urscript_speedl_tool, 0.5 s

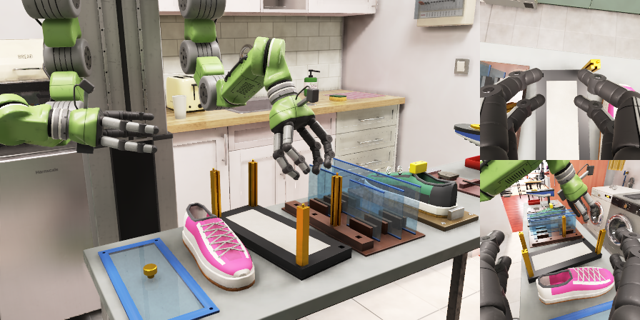R -187 173 855, 96 16 24, 25 0 -97, 126, tips 18 -74 147, 18 74 147, -18 74 147, -18 -74 147. L 136 250 835, 30 85 -44, -83 0 -56, 41, tips 19 28 146, 18 -29 146, -18 -27 147, -18 27 146. Base. Camera 448, -1 27 96, 100 2 0

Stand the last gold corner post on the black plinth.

speedl(in_tool([0.000, -0.001, 0.001, 0.00, 0.00, 0.00]), a=5) # right
rq_move(0) # right
set_thumb([0.000, 0.000, 0.000]) # right
set_index([0.000, 0.000, 0.000]) # right
set_middle([0.000, 0.000, 0.000]) # right
set_ring([0.000, 0.000, 0.000]) # right
speedl(in_tool([-0.098, -0.191, -0.022, -0.06, -0.41, 0.11]), a=5) # left
rq_move(175) # left
set_thumb([0.000, 0.000, 0.000]) # left
set_index([0.000, 0.000, 0.000]) # left
set_middle([0.000, 0.000, 0.000]) # left
set_ring([0.000, 0.000, 0.000]) # left
set_base([0.000, 0.000, 0.000])
